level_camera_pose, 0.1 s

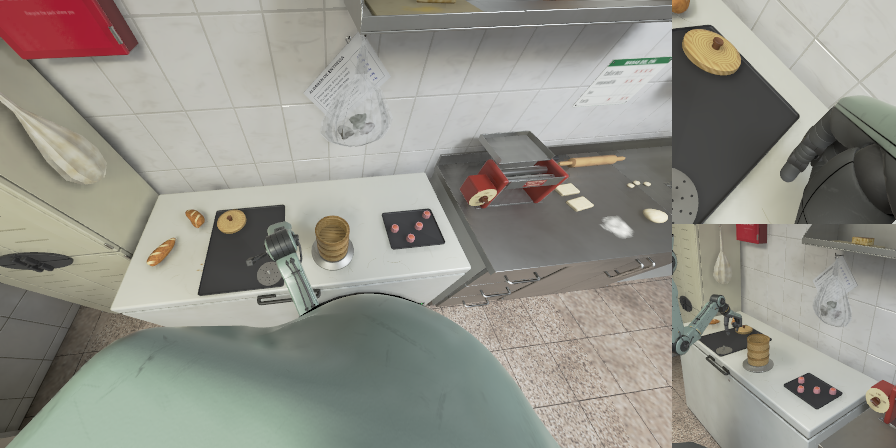R -200 747 397, 1 100 1, -33 -1 94, 37, tips 20 17 149, 20 93 150, 8 52 90, -13 48 80. Base. Head 26 56. Camera 927, 0 83 56, 100 0 0
R450687349501600501467499594037t500500500i500500500m500500500r500500500 B500500500 E500500

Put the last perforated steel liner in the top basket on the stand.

R439694345500600502459498591023t500510500i500489500
